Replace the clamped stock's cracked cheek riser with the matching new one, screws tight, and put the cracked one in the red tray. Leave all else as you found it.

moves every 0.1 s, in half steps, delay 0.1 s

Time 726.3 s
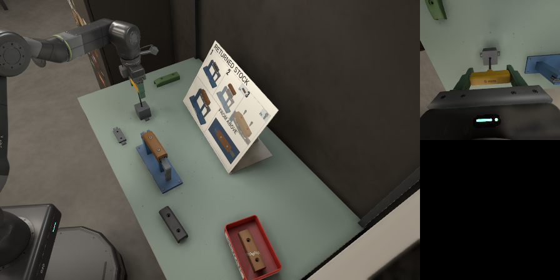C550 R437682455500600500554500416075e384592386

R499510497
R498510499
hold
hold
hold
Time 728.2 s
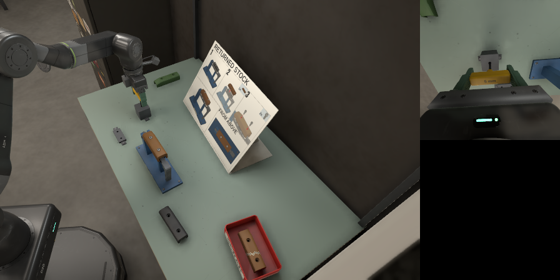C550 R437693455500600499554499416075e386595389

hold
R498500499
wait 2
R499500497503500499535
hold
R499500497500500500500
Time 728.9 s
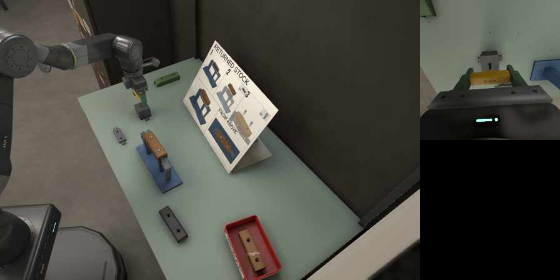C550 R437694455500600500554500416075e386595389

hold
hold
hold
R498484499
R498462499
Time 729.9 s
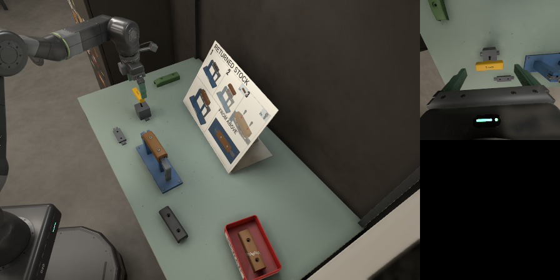C550 R437676455500600500554500416110e384591385

R498438499
R498458499
hold
R499496497
hold
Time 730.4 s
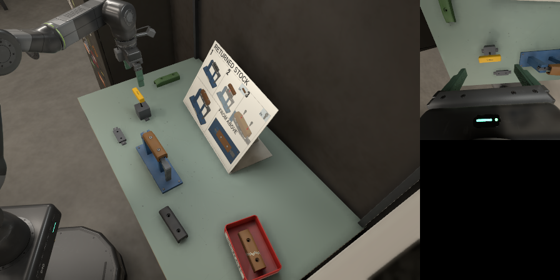C550 R437665455500600500554500416110e383588382

hold
hold
hold
hold
hold
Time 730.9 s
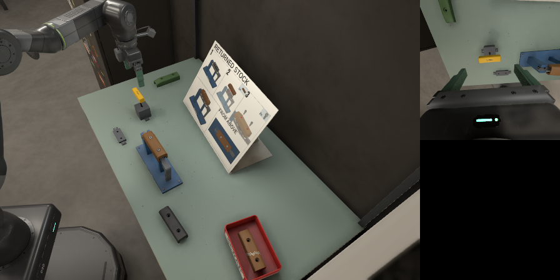C550 R437665455500600500554500416110e383588382

hold
hold
hold
hold
hold
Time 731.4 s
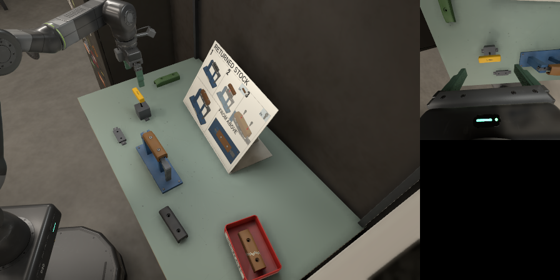C550 R437665455500600500554500416110e383588382

done
